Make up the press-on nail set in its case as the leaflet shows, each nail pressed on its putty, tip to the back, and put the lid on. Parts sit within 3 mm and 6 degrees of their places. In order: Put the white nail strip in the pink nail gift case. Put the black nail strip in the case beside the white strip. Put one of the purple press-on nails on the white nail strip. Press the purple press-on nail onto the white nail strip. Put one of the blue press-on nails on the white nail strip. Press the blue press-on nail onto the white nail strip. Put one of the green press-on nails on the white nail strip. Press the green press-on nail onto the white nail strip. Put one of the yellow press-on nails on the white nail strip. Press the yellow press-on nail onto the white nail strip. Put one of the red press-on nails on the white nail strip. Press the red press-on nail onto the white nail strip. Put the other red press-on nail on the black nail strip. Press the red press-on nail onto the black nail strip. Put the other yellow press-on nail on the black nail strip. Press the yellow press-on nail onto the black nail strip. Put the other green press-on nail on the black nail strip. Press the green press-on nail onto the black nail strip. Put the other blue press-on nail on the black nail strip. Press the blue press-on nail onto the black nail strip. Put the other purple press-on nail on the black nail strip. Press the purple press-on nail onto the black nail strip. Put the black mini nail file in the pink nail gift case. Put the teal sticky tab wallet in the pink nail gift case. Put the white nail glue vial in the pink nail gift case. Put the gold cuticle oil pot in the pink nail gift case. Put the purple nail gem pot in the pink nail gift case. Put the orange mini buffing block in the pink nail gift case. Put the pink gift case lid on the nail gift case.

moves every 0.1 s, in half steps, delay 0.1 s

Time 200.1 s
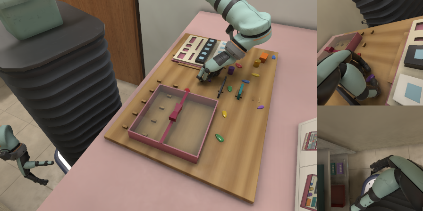C548 R398679326588547499457580458081t513490603i518589604m503590605e342575357 L541613380491598516586499551010t514476591i515445591m505464562e524546434

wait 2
Lt500497500i500502500
Lt501495500i501504500
Li500504500
Li500504500
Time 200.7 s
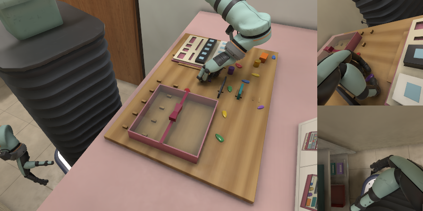C548 R398679326588547499457580458081t513490603i518589604m503590605e342575357 L541614380491598516586499551004t515472590i515448591m505464562e524546434

Lt500499500i500504500
Lt500499500i501504500
Lt500498500i501504500
Lt500500501
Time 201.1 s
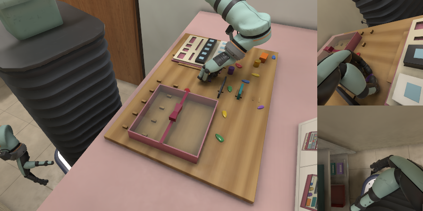C548 R398679326588547499457580458081t513490603i518589604m503590605e342575357 L541613380491598516586499551001t515471590i516452592m505464562e524546434

Lt500499499i500501499
Lt500497498i500503498m500500498
Lt500495497i500505497m500500497
Li501505497
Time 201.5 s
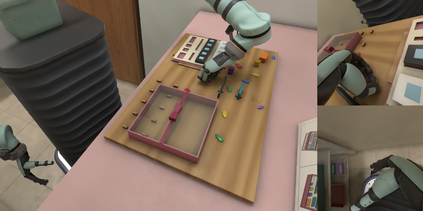C548 R398679326588547499457580458081t513490603i518589604m503590605e342575357 L541614380491598516586499551001t515471590i515452591m505463561e524546434

Lt500494497i501506497m500500497
hold
Lm500500497
hold
hold
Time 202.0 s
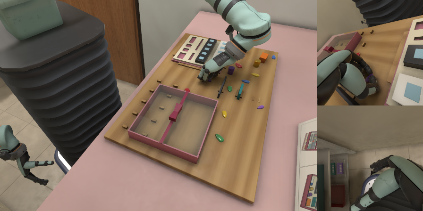C548 R398679326588547499457580458081t513490603i518589604m503590605e342575357 L541614380491598516586499551001t515471590i515452591m506463557e524546434

L500496500m500500497
L500494500
L498494500
L498494499
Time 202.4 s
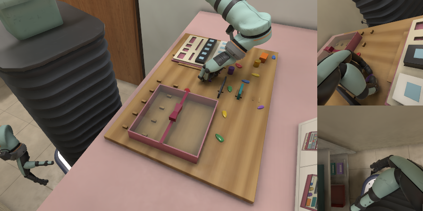C548 R398679326588547499457580458081t513490603i518589604m503590605e342575357 L541613380491598516586499551001t514471590i515452591m506463554e524546434

Lt501494497m500499499
L498496500
hold
hold
